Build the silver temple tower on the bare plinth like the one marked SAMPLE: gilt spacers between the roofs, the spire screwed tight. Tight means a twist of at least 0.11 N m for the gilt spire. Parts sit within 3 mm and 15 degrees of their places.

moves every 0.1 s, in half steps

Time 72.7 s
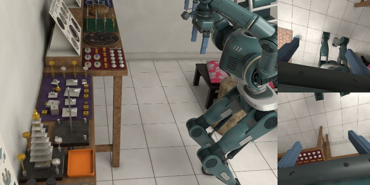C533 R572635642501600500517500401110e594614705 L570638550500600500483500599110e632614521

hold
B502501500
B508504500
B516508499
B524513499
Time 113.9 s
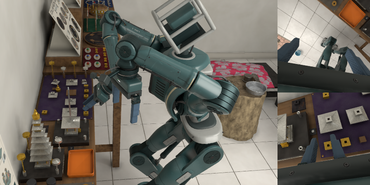C533 R449721545430571490487500599031e473639611 L497650448498600497449502586110e565625436

R499530508e492516497
R500516502
hold
hold
hold
R500510500
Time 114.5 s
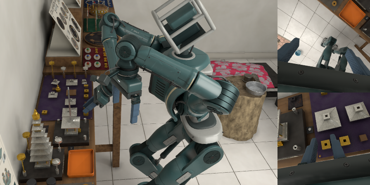C533 R449725547430571490487500599031e472642611 L497651448498600497449502586110e565625436

R500520500
R500526502500498500500
R500526502
R500518502
R500508500
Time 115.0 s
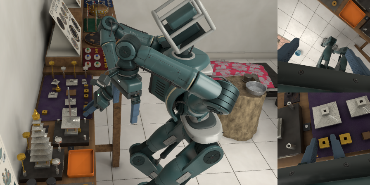C533 R449731547430571490486500599031e470646610 L497651448498600497449502586110e565625436

hold
hold
R500500500500500500469
hold
hold
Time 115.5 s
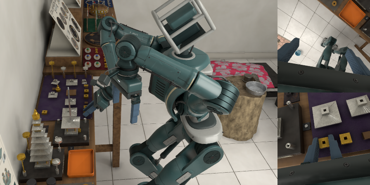C533 R449731547430571490486500599022e470646610 L497651448498600497449502586110e565625436

hold
R500498500
R500488500
R500472500
R498448500e518460513
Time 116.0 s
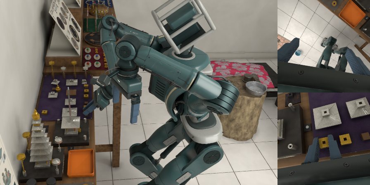C533 R449728547430571490486500599021e471644611 L497651448498600497449502586110e565625436

R496424499
R494406497
R492396497e536444531
R492392497e538444530
R492392497e539452528
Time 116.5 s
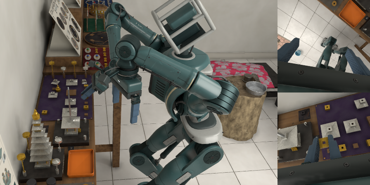C533 R447704546430571490486500599021e479630618 L497651448498600497449502586110e565625436

R490394497e535460525
R491394495e533466521
R491394489e531468510
R489400480
R488422458
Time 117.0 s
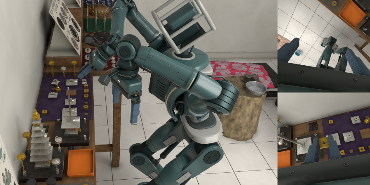C533 R445678544430571490486500599021e488620623 L497651448498600497449502586110e565625436

R485446433502502500500
R482472411
R480492400500500500500
R479504404
R481510417
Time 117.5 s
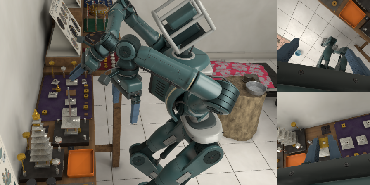C533 R440669521430571491487499599021e486621601 L497651448498600497449502586110e565625436

R486510439
R489508462
R494504483
hold
hold
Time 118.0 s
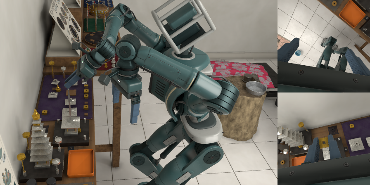C533 R438670512430571490486500599021e486624592 L497651448498600497449502586110e565625436

hold
R500508500
R500516500
R498524500e501502496
R498528500
R500538500
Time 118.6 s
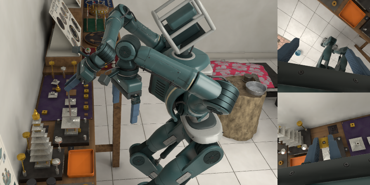C533 R437675512430571490486500599021e486625591 L497651448498600497449502586110e565625436

R500554500
R498578498
R498596498
R498608498
R498608498
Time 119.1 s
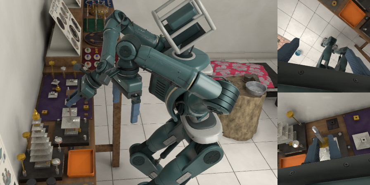C533 R438696512430571490486500599021e481632589 L497650449498600497449502586110e565625437

R498594498
R498574498e491528479
R498548498
R498528498
R498512498
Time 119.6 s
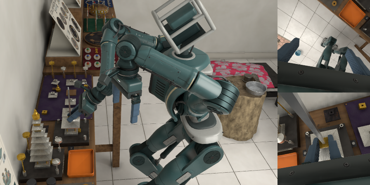C533 R438713512430571490486500599021e478639584 L497651448498600497449502586110e565625436

hold
hold
R498498498500500500515
R500496498500500500514
R510492499
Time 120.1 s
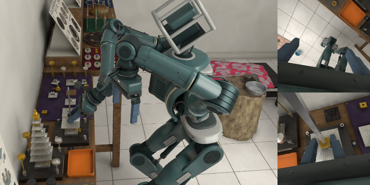C533 R438713512430571490486500599035e478639584 L497651448498600497449502586110e565625436

R524486503
R537480509
R542480520
R523486540
R495496562500500500493
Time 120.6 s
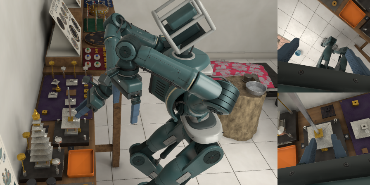C533 R445709518430571490486500599035e480634588 L497651448498600497449502586110e565625436

R468508580e488488571
R453512592e489492581
R446518597e488500585
R448526596e488510583
R457542579e487520565
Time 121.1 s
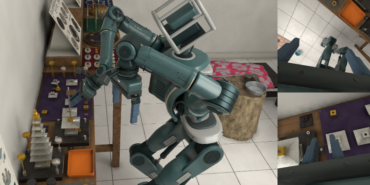C533 R433714542430571490486500599028e477633609 L497651448498600497449502586110e565625436

R467552560e484528542
R481548534
R492536515e484532510
R497520504e489524507
hold
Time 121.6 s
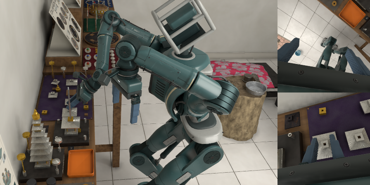C533 R430723549430571490486500599028e473640616 L497651448498600497449502586110e565625436

hold
hold
R500508500
R500518500
R498524500
R498522500500498502500
